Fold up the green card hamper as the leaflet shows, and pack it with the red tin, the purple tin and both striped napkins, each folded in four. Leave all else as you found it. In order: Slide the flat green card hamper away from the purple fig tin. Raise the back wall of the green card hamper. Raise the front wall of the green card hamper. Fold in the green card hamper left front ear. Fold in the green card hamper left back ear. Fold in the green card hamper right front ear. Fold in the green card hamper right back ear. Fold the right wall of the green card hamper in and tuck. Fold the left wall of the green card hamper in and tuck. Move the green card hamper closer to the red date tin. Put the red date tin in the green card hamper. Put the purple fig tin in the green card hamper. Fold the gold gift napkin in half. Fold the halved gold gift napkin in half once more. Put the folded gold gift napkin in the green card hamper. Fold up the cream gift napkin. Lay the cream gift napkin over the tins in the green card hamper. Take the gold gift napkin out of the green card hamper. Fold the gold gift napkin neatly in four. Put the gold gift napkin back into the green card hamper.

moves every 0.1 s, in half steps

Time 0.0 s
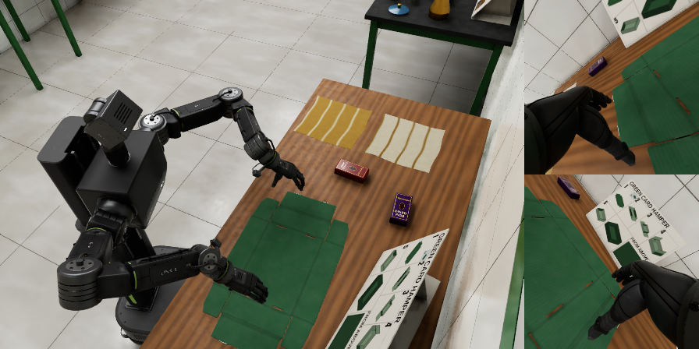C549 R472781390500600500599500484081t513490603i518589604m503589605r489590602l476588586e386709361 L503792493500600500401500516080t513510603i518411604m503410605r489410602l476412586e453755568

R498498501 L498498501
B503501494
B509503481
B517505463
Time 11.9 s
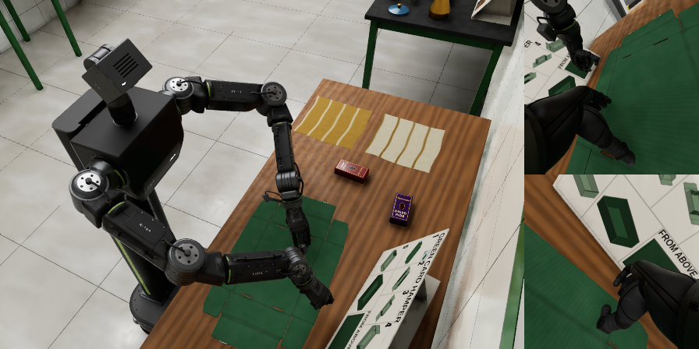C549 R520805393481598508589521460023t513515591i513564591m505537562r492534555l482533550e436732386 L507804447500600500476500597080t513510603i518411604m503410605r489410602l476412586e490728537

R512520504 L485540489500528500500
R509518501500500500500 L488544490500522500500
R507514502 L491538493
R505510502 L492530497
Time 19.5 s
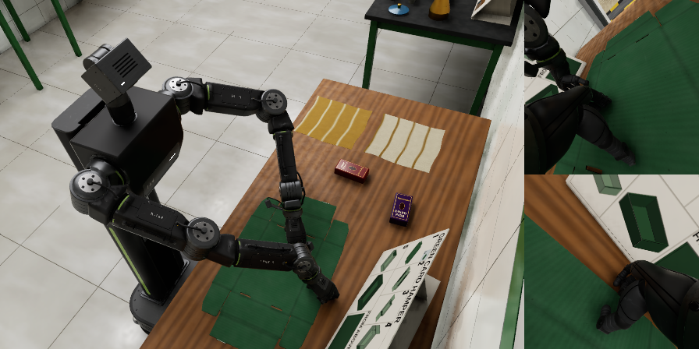C549 R526816403483598508589518458023t514515591i514564591m505537562r492534555l482533550e442739407 L505812445501600500490500600080t513510603i518411604m503410605r489410602l476412586e491731531

R494504500501500502500 Lm501508502
hold
hold
Ri499501502 Lm501508503
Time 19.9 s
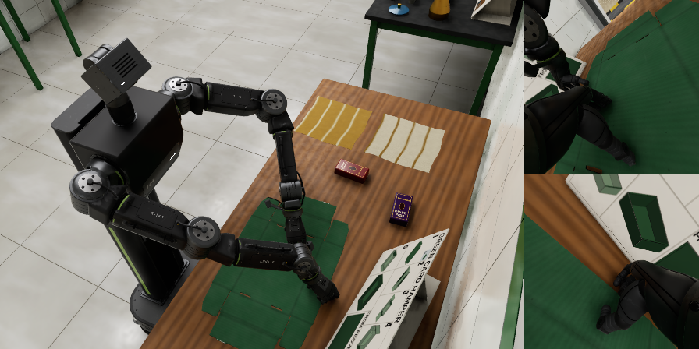C549 R526816403483598508589519458023t514515591i514564591m505537562r492534555l482533550e443739408 L505812445501600500490500600080t513510603i518411604m503409605r489410602l476412586e491731531

hold
R494504502499500498500
R493504503498500494500
R493504503497500493500 Lm500509502
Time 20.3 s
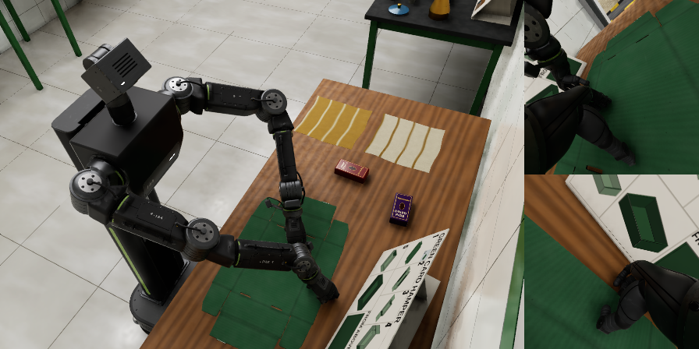C549 R526816403485599507589516458023t514515591i513564591m505537562r492534555l482533550e442739406 L505812445501600499490501600080t513510603i518411604m503410606r489410602l476412586e491731531

R491504504497500493500
R489504504498500494500
R486504503499500496500 Lm501508501
R484504504
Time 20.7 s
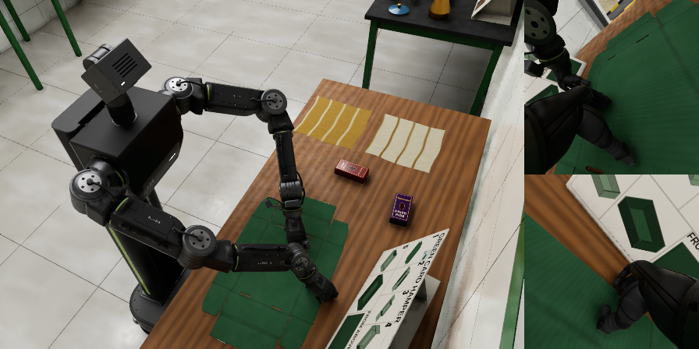C549 R525816403489599505590512458024t514515591i513565591m505537562r492534555l482533550e440739400 L505812445501600499490501600080t513510603i518411604m503410605r489410602l476412586e491731531

R484504504
R489504504500498500500i500499502
hold
Ri500499501
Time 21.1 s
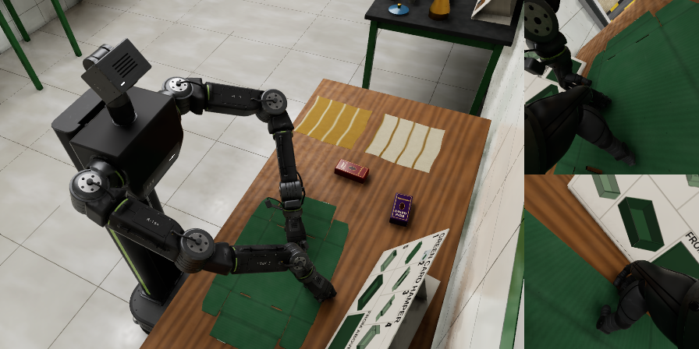C549 R524816403489599505590512458024t513514591i513565592m505537562r492534555l482533550e439738398 L505812445501600499490501600080t513510603i518411604m503410605r489410602l476412586e491731531

R494504502
Lm501509502
Ri500499501
Ri500498501
R494500502
R493496503e503492497
R493492503 Lm500509502
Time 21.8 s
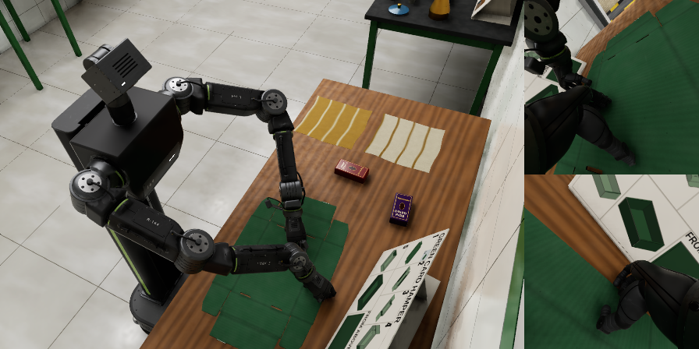C549 R524816404489599505590512458024t513514591i513565593m505537562r492534555l482533550e439738397 L505812445501600499490501600080t513510603i518411604m504410605r489410602l476412586e491731531

R493488503i500498500
R492486501i500497499
R494486500
R494486502i501495498
